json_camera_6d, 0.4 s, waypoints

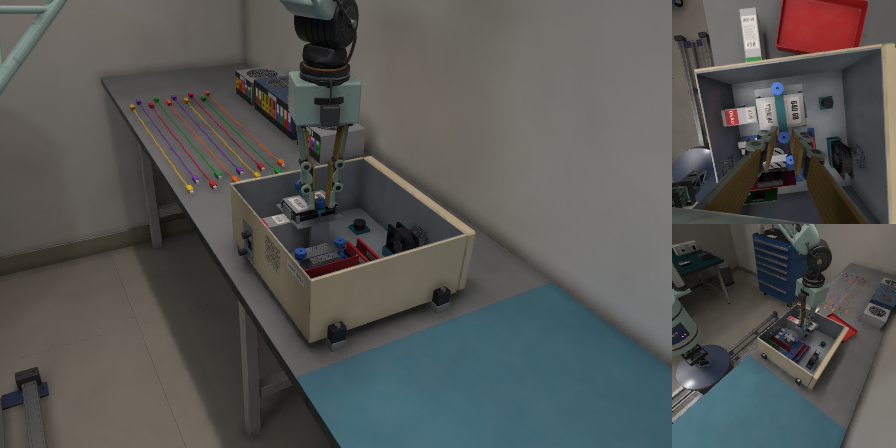R -31 -58 1145, -5 85 52, 97 -9 23, 27. Base. Camera 1512, 5 -85 -52
{"arm": {"position": [-0.031, -0.058, 1.145], "rotation": [-0.238, -0.516, 0.823, 0.970, -0.086, 0.227], "gripper": 0.027}, "base": [0.000, 0.000, 0.000]}

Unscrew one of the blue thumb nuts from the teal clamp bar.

{"arm": {"position": [-0.031, -0.057, 1.146], "rotation": [0.201, -0.503, 0.841, 0.979, 0.143, -0.148], "gripper": 0.017}, "base": [0.000, 0.000, 0.000]}
